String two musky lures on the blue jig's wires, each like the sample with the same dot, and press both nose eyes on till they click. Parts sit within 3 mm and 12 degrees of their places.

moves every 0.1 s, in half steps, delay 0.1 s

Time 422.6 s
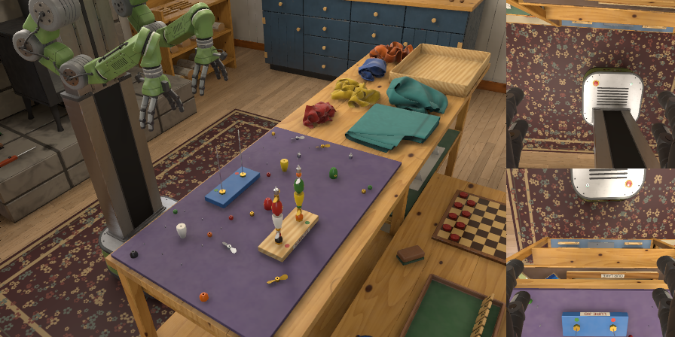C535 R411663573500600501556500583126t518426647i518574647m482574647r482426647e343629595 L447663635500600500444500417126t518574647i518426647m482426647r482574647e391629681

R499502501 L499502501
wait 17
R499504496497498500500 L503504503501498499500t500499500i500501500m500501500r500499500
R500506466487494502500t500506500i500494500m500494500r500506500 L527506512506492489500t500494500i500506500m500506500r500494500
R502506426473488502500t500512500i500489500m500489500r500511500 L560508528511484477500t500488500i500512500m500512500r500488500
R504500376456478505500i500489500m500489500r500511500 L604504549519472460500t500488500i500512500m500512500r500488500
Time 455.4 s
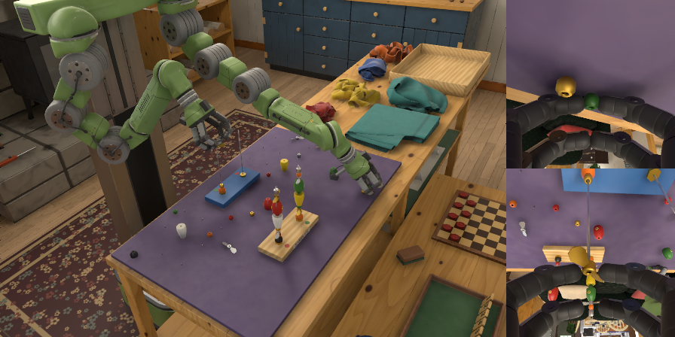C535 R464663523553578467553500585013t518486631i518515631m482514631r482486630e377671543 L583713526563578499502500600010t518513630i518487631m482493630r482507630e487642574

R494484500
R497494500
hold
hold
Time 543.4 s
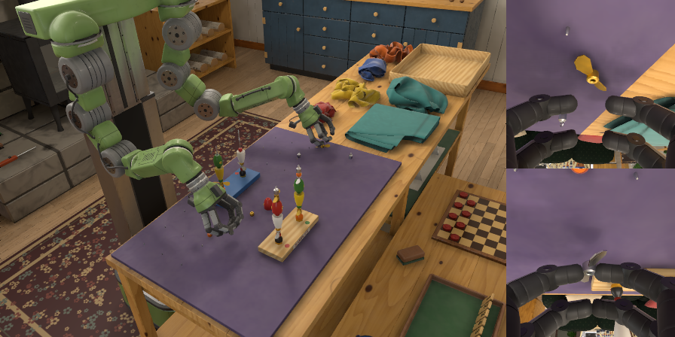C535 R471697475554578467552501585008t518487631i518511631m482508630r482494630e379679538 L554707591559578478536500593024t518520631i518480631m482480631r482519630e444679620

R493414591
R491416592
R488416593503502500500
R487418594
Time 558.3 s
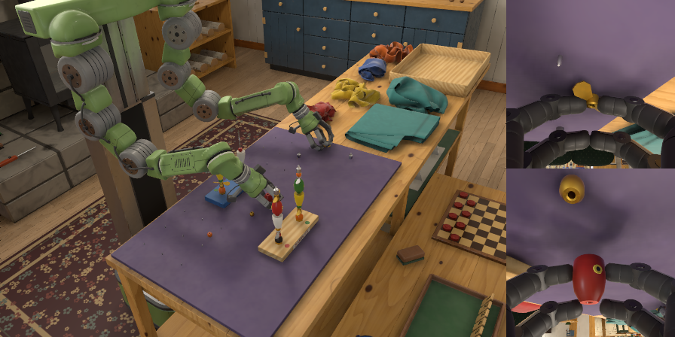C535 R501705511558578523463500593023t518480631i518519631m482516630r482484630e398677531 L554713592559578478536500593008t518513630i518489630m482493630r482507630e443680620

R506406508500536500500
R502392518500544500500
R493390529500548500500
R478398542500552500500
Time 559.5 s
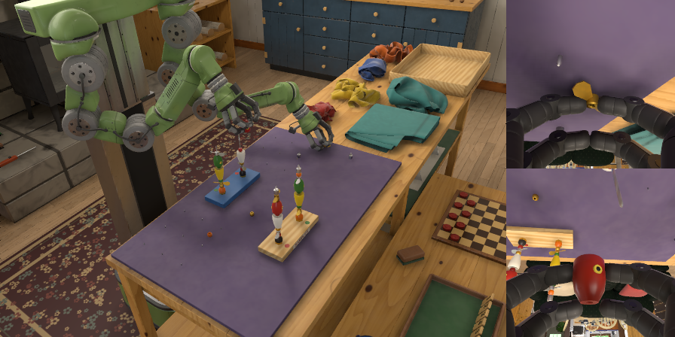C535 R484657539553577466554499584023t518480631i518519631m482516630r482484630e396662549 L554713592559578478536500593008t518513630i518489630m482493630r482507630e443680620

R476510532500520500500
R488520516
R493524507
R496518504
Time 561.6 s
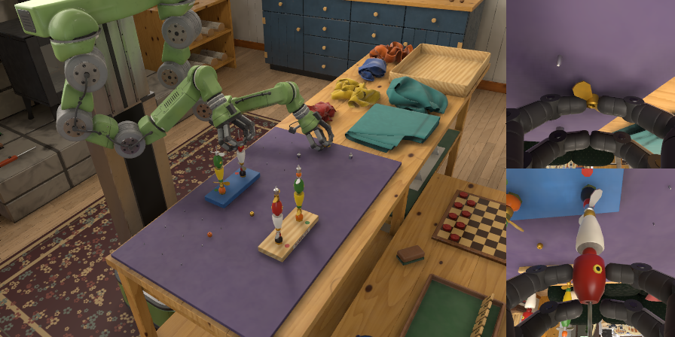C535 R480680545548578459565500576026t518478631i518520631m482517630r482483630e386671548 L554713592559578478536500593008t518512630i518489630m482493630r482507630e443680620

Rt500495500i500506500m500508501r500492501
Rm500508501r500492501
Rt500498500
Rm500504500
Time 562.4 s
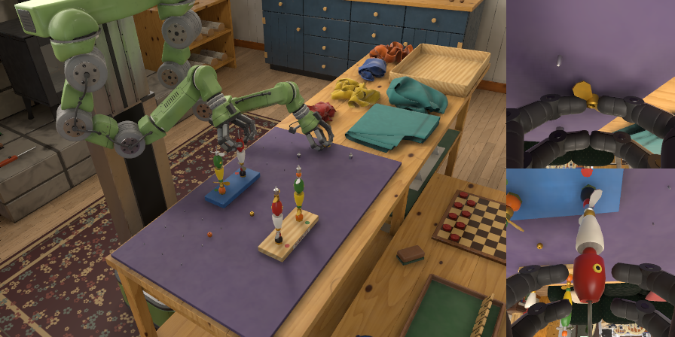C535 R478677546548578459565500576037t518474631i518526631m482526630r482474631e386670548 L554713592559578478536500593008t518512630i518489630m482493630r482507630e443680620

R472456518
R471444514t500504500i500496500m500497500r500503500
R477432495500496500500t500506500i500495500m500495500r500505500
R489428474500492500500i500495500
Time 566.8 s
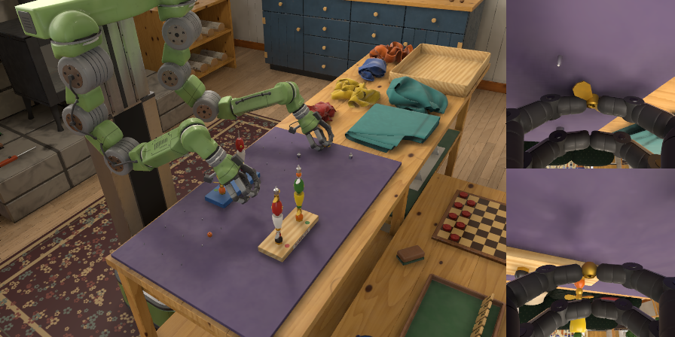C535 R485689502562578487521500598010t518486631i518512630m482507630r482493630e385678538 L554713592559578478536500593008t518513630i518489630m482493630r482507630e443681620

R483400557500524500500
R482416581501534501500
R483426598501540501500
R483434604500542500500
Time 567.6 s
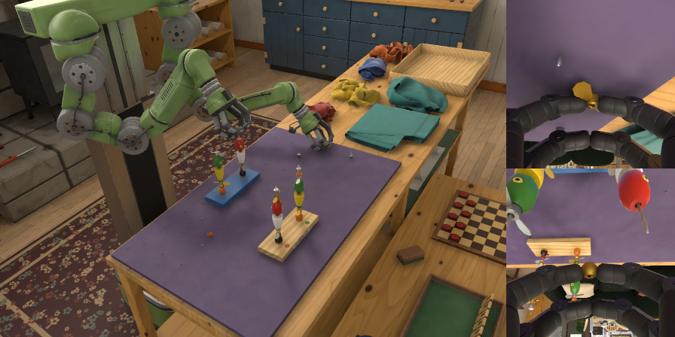C535 R479659535549578460563501578010t518486631i518512630m482507630r482493630e393664548 L554713592559578478536500593008t518512630i518489630m482493630r482507630e443680620

R503498562
R502514542
R500522521
R499520507
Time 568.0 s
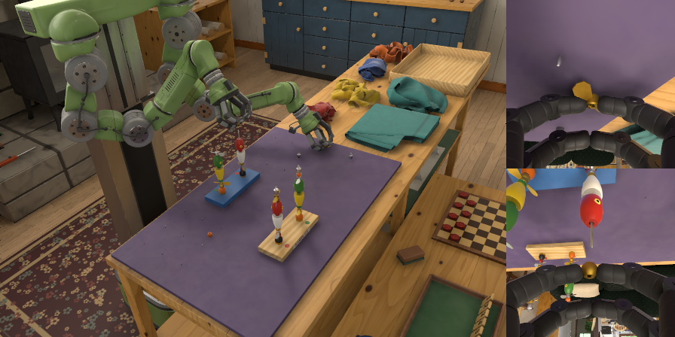C535 R480660545548578459564501576010t518486631i518512630m482507630r482493630e394663551 L554713592559578478536500593008t518512630i518489630m482493630r482507630e443680620

R499510501501500499500
hold
hold
R497510500
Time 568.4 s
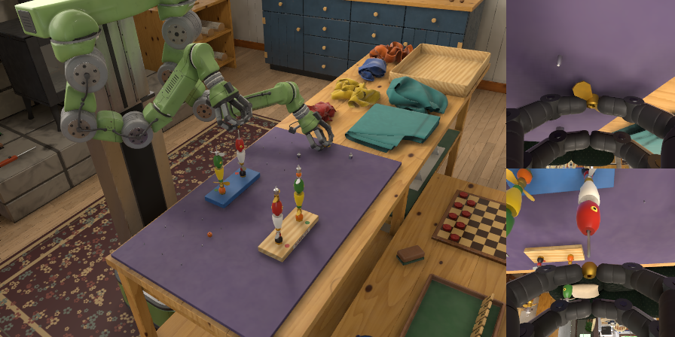C535 R480661545548578459565500576010t518486631i518512630m482507630r482493630e394664551 L554713592559578478536500593008t518512630i518489630m482493630r482507630e443680620

R496518499
R497526500
R499530499
R499536499t500501500i500499500r500501500
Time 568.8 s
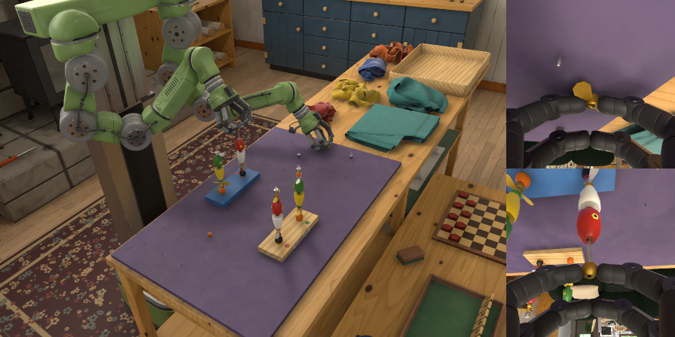C535 R480667545548578459565500576010t518486631i518512630m482507630r482493630e392666550 L554713592559578478536500593008t518512630i518489630m482493630r482507630e443680620

R497538500t500499500i500501500m500501500r500499500
R497526500t500498500i500502500m500502500r500498500
Rt500498500i500502500m500503500r500497500
Rt500497500i500503500m500503500r500497500
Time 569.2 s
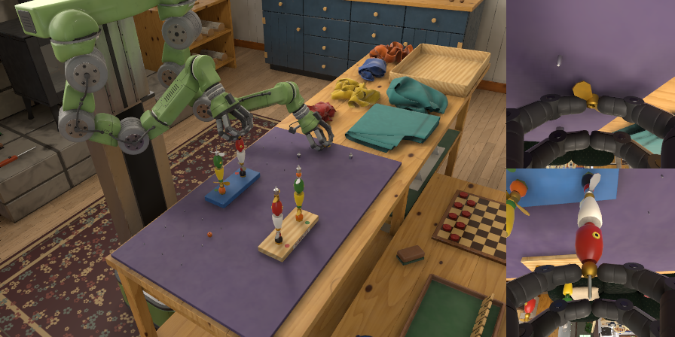C535 R480671545548578459564500576014t518484631i518514631m482509630r482491630e390668549 L554713592559578478536500593008t518512630i518489630m482493630r482507630e443680620

Rt500495500i500506500m500509500r500491500
Rm500510500r500490500
Ri500503500m500508500
Rt500500499i500501500
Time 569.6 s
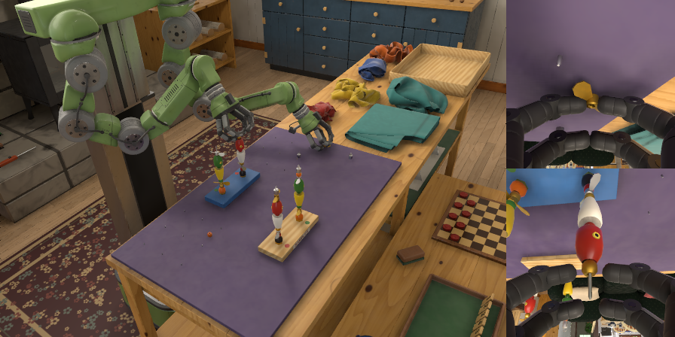C535 R480671545548578459564500576023t518480631i518519631m482518630r482482630e390668549 L554713592559578478536500593008t518512630i518489630m482493630r482507630e443680620

R496500502 L497500500
R490488507 L499486499
R482474514 L496470496
R472460515 L482454481499502499500
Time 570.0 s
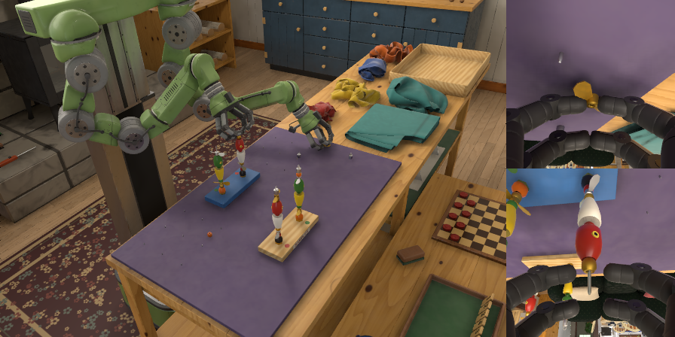C535 R478668546548578459564500577023t518481630i518519631m482519630r482481630e390667550 L554710591559578478536500593008t518513631i518489631m482493630r482507630e443680620

R466450510 L466448463500506500500
R473456488500492500500 L452440443500510500500
R485468460500484500500e498496487 L440434429500510500500
R498480425501478501500e500508476 L429434424500512500500
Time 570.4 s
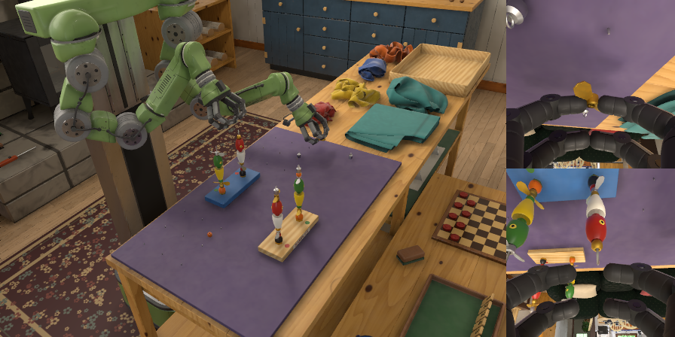C535 R473658543551578463558500581023t518481630i518519631m482519630r482481630e388664549 L543696579557578474542500591008t518513631i518489631m482493630r482507630e440677620

R506490399501472501500e501510469 L422436423500512500500
R508504385500468500500 L415438427500514500500
R508516382499464499500 L411440432499516501500
R506534386499460499500 L407442436499516501500
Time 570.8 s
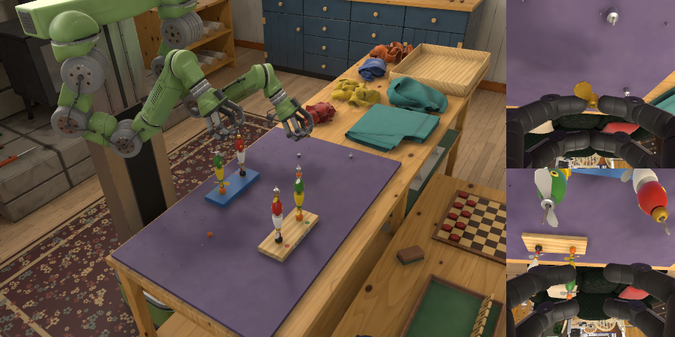C535 R475659522557578475540500592023t518481630i518519631m482519630r482481630e387668542 L527685565555578469549499587008t518513631i518489631m482493630r482507630e435675620

R505552394500454500500 L404444439499516501500
R501572401500452500500 L401444445500514500500
R496584410499454499500 L400444449500512500500
R481592423499458499500 L396444456499512501500
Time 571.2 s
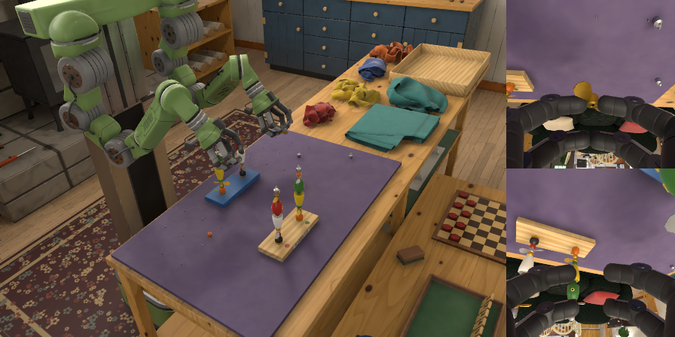C535 R476672501562578496507499600023t518481630i518519631m482519630r482481630e386673535 L507672553552577464557499582008t518513631i518489631m482493630r482507630e432671621

R464598432499462499500 L394444462499510501500
R448600444500466500500 L398448469500510503500e499472499
R441598454500470500500 L408454476500508503500e500474494
R437596462497472500500e489508498 L430470482499506501500e501480493
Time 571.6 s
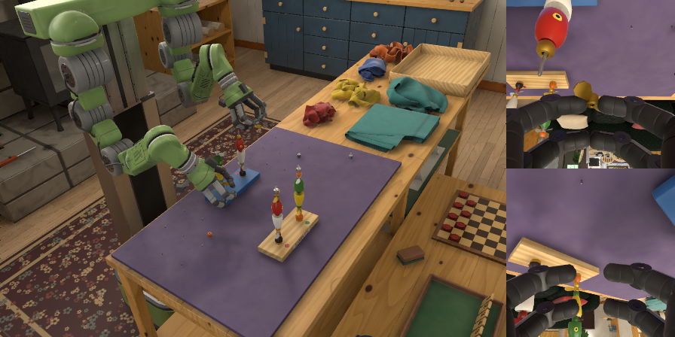C535 R467692489562578512482499598023t518481630i518519631m482519630r482481630e381678533 L486661546549577461563500578008t518513631i518489631m482493630r482507630e431666622

R443588467497476500500 L451486488500504500500
R457566476500482500500 L471504493
R471544484500488500500 L487518496t500497499i500502500
R486522492 L496516499499502501500
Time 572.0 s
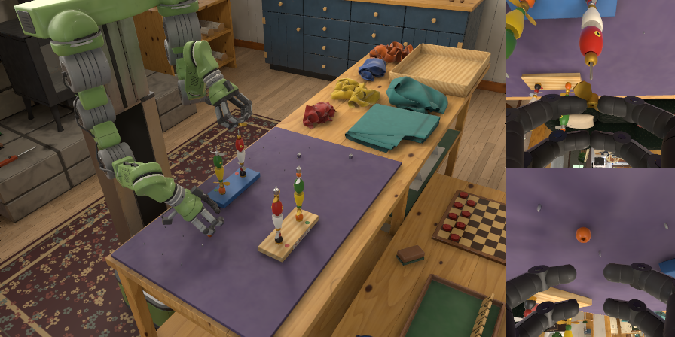C535 R457706483560577521468499595023t518481630i518519631m482519630r482481630e379680533 L479660544549577460564499577008t518513631i518489631m482493630r482507630e430666623

hold
L499502504
hold
R499502501
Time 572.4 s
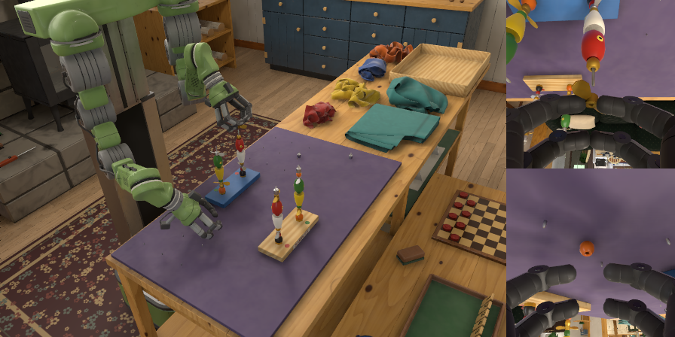C535 R457707483560578521468500595023t518481630i518519631m482519630r482481630e379680533 L479661544548578459564500576008t518512631i518488632m482493630r482507630e430666623

hold
L499504501
hold
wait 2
R500514500 L500508506
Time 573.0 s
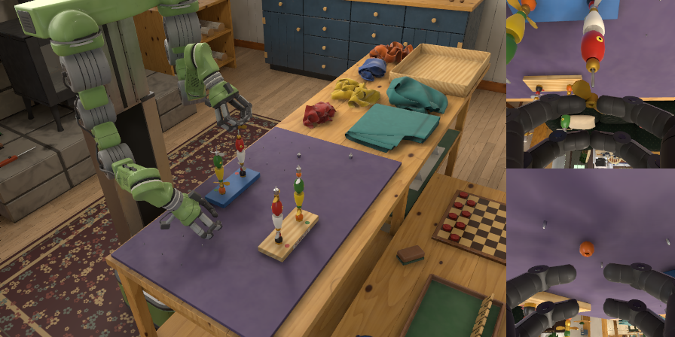C535 R457707483560578521468500595023t518481630i518519631m482519630r482481630e379681533 L479661544548577459564500576008t518512631i518488632m482493630r482507630e430666624

R500526497t500504500i500497500m500497500r500503500 L502512507
R500532497t500506500i500495500m500495500r500505500 L500516506
R501528499 L499516501
R500518500t500504500i500495500m500495500r500505500 L499516501t500499499i500504498
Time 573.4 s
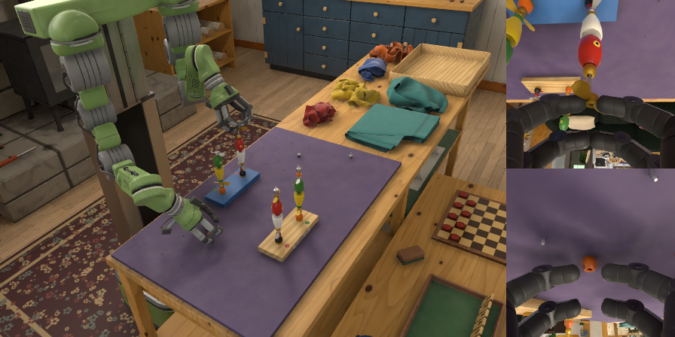C535 R457713482560578521468499595014t518486630i518516631m482516630r482485630e379682533 L480664545548577459564500576008t518512631i518488632m482493630r482507630e429667625

Ri500495500m500495500r500505500 L499514501i500503499r500499500
Rt500502500m500495500r500505500 L500512503i500501500m500501500
Rt500498500i500499500m500495500r500505500 Lt500501500i500499500m500499500r500501500
Rm500495500r500505500 Li500498500m500498500r500502500
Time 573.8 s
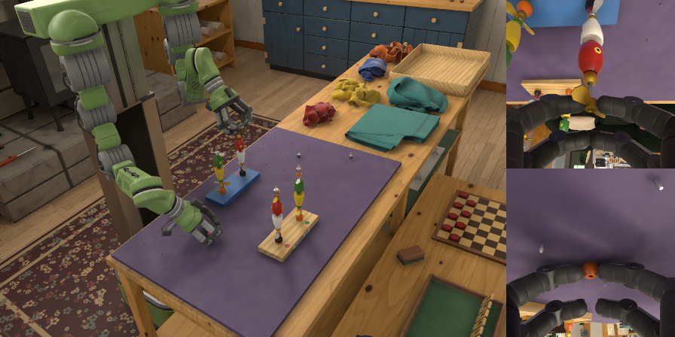C535 R457713482560577520468500595011t518487631i518514631m482510631r482490630e379682533 L479665545548578459564500576009t518512630i518487632m482493630r482507630e429668626

Ri500501500m500495500r500505500 Lt500503501i500498500m500497500r500503500
Rm500495500r500505500 Lt500503500i500498500m500497500r500503500
Rt500502500i500497499m500499499r500501499 Li500497500m500497500r500503500
Rt500503500i500496499m500499498r500501498 Lt500501500
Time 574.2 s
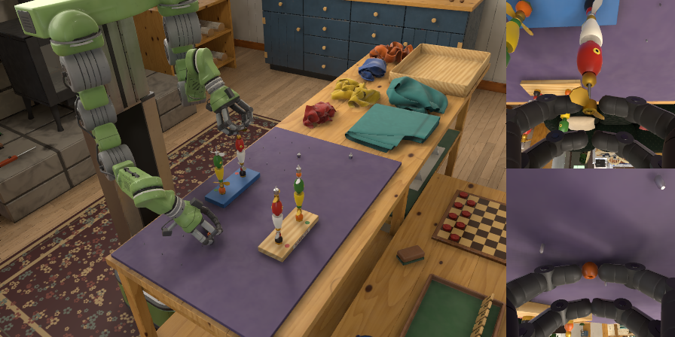C535 R457713482560578520468500595013t518486630i518515630m482507631r482493631e379682533 L480666545548578459564500576014t518515631i518485632m482490630r482510630e429668626

Rm500499498r500501498 Li500500499m500496500r500504500
hold
L499500501t500499500
L499492501
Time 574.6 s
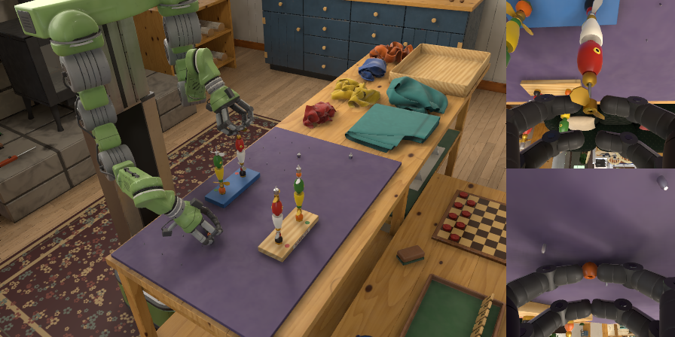C535 R457713482560578520468500595010t518487630i518513630m482507630r482493630e379682533 L480665545548578459564500576015t518515631i518485631m482486630r482514630e429668626

L499484501i500501500
L499480501
L497480500
L497488500
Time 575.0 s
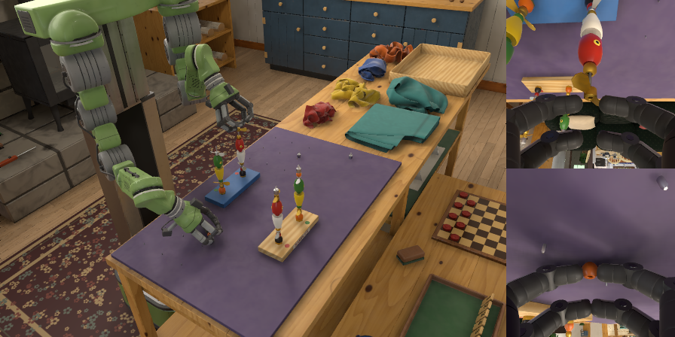C535 R457713482560578520468500595010t518487630i518513630m482507630r482493630e379682533 L480661545548578459565500576013t518514631i518485631m482486630r482514630e430666624

hold
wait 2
Lt500495500i500505500m500505501r500495501
hold
Lt500495500i500505500m500505500r500495500
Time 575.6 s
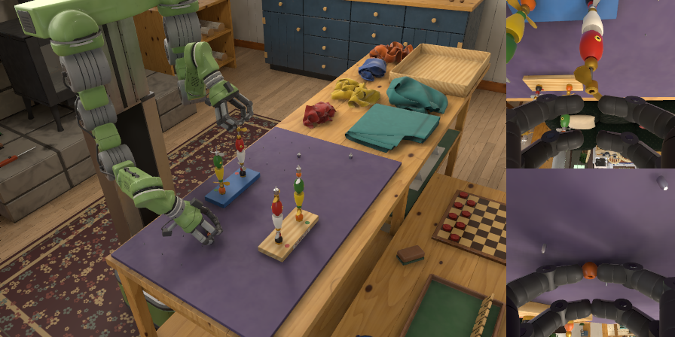C535 R457713482560578520468500595010t518487630i518513630m482507630r482493630e379682533 L479661545548578459564500576007t518511631i518488631m482488631r482511631e430666624

Lt500496500i500506500m500506500r500494500
Lt500496500i500505500m500506500r500494500
Lt500496500i500505500m500505500
L499506501t500500499i500502499m500502499r500498499
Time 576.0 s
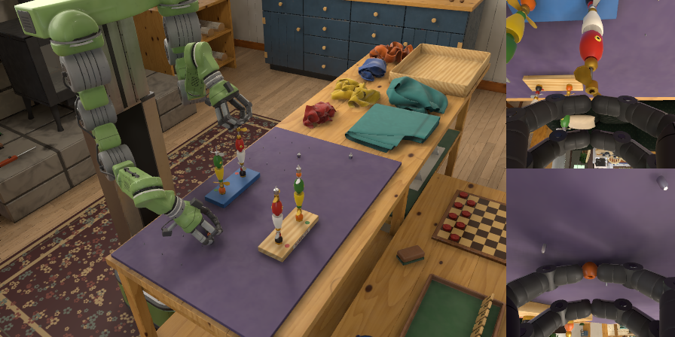C535 R457713482560578520468500595010t518487630i518513630m482507630r482493630e379682533 L479661545548578459564500576000t518507631i518493631m482493632r482506632e430666624

L499514501t500494495i500511493m500511492r500489492
L500520500t500497497i500507496m500507495r500493495
L500522500t500498499i500504498m500505498r500495498
L499524501t500490494i500515490m500517489r500484489
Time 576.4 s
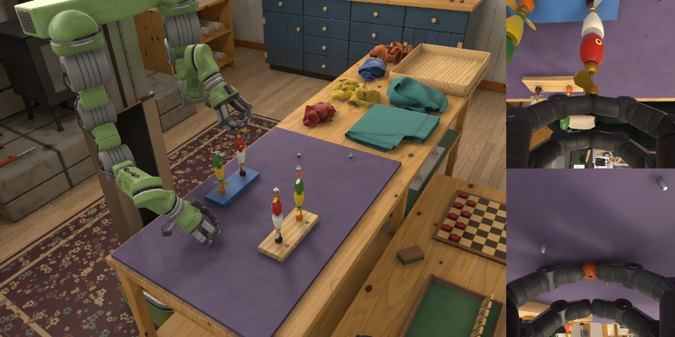C535 R457713482560578520468500595010t518487631i518513630m482507630r482493630e379682533 L479663545548577459564500577000t518506629i518495630m482494631r482506631e430667625

L501526501t500482487i500526479m500527477r500473477
L501528501t500478482i500531470m500532467r500468467
Li500531471m500532468r500468468
L503520500503500500500t500479484i500531473
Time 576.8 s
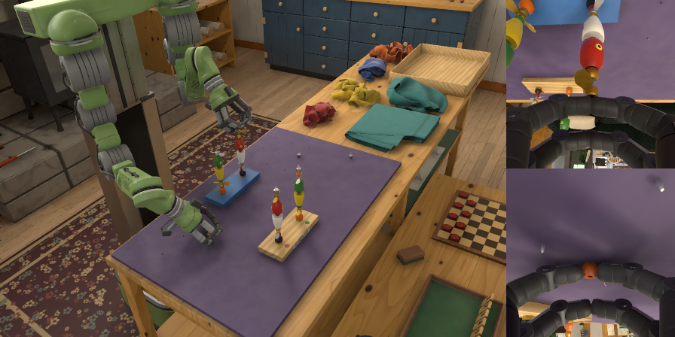C535 R457713482560577520468500595010t518487631i518513630m482507630r482493630e379682533 L479664545548577459564501577000t518505628i518495628m482495630r482505630e429667625

L503520500m500532470r500469470
hold
L503514500t500482486i500529476m500529473r500471473
L503504500t500490494i500517489m500518486r500482486
L503498500t500501500i500502499m500502497r500498497
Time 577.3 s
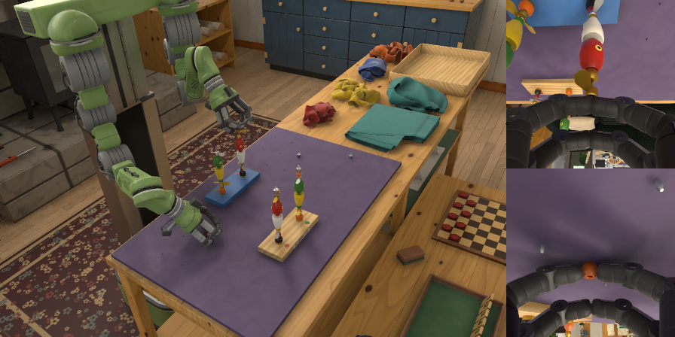C535 R457713482560578520468500595010t518487630i518513630m482507630r482493630e379682533 L479664545548578460564500577000t518505628i518495628m482495630r482505630e429667625

Lt500505502i500495502m500495500r500505500
Lr500505501
hold
R500504503500500500500 L499506501
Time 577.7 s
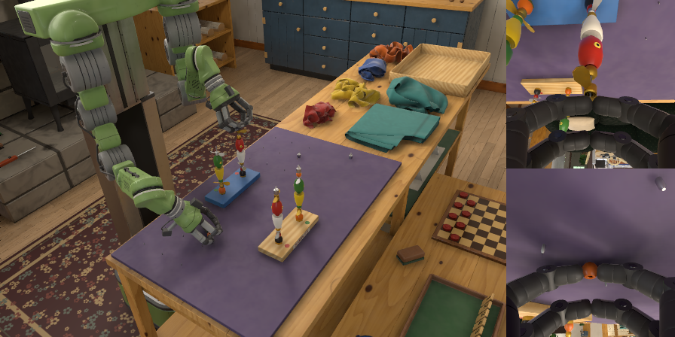C535 R457713482560578520468500595010t518487630i518513630m482507630r482493630e379682533 L480664545548578460564500577002t518509630i518492630m482491630r482509630e430667625

L499514501
L500522500i500498501
L500530500
L500536503t500499500i500497504
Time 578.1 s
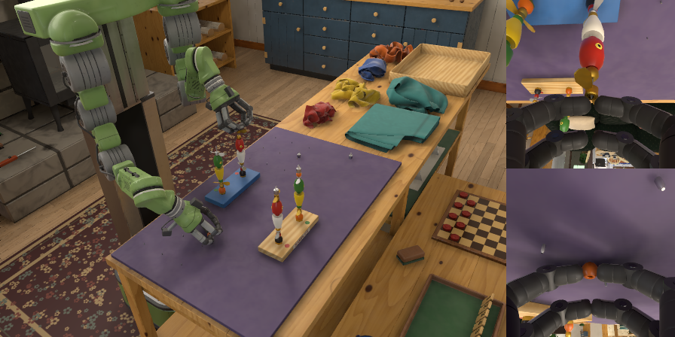C535 R457713482560578520468500595010t518487630i518513630m482507630r482493630e379682533 L480665544548577459564500577002t518511631i518492627m482490630r482510631e429668625

L502538504i500496505
L502534504t500498500i500496506
L502530504i500495507
L500522503i500495509
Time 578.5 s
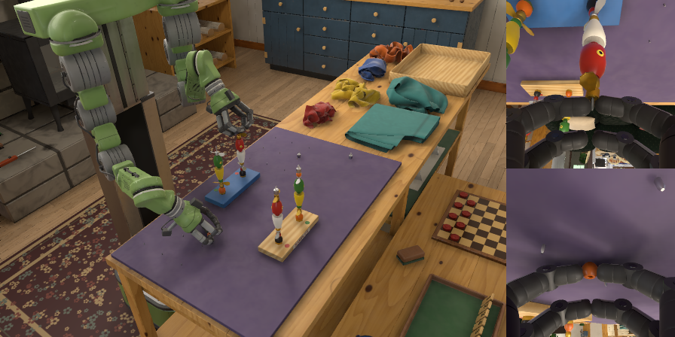C535 R457713482560578520468500595010t518487630i518513630m482507630r482493630e379682533 L480667544548577459564501577002t518511631i518492626m482490630r482510631e429668626

L499512504t501498499i500494509
L499500504t501497499i500493510
L500490503
L501488501i500493508
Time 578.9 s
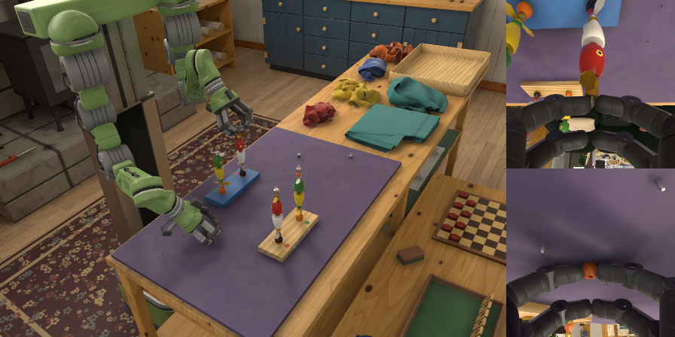C535 R457713482559578520468500595010t518487630i518513630m482507630r482493630e379682533 L479666545548578460564500577004t519509631i518490633m482490630r482510631e429667625

Li500496503
Lt499501500i500502497
Li500504494
Li500504495
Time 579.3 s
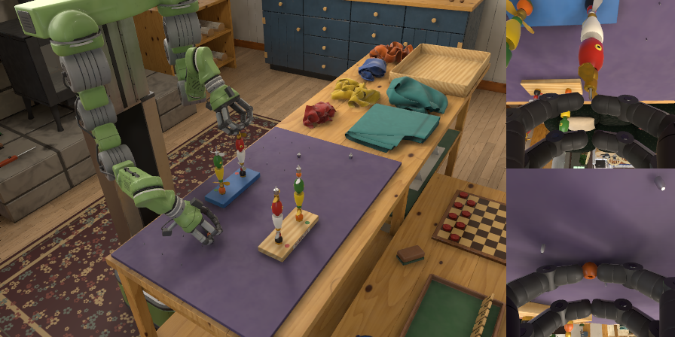C535 R457713482559578520468500595010t518487630i518513630m482507630r482493630e379682533 L480665545548578460564500577005t519508630i518487635m482490630r482510631e429667625

R501496501 L495494506t500506500i500498497m500496500r500505500
R501480501 L486482512t500511500i500491499m500490500r500510500
R504456504500504500500e505500494 L480468519e501486499
R509434511500514500500 L477456528t500506500e504486493
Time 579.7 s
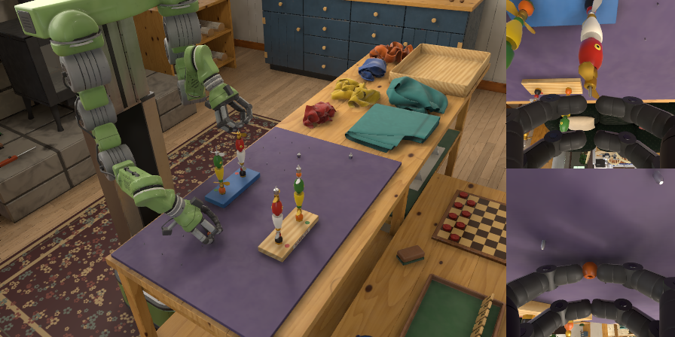C535 R457708482560578520469500595010t518487631i518513630m482507630r482493630e379682532 L478661547548578460564500577019t518518631i518483630m482483630r482517631e429666626

R516418521500522500500 L496464529e505492486
R522402529500530500500e503480508 L527484524500498500500e504494487
R524396541500536500500 L560512517e505502486
R521398554500542500500 L588528513500498500500e509508481
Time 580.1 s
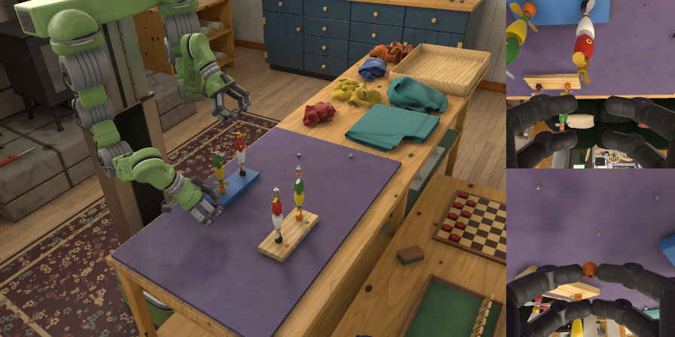C535 R461691487562578509486500599010t518487631i518513630m482507630r482493630e379679535 L480656551549578460564500577023t518520631i518481631m482480630r482519631e430666624

R517404564500544500500 L607542514e516516477
R515410573501544499500 L611552518500498500500e522522476
R511416580501544499500 L611560521499496499500e526524478
R505426589500546500500e505482507 L609564524e528520485
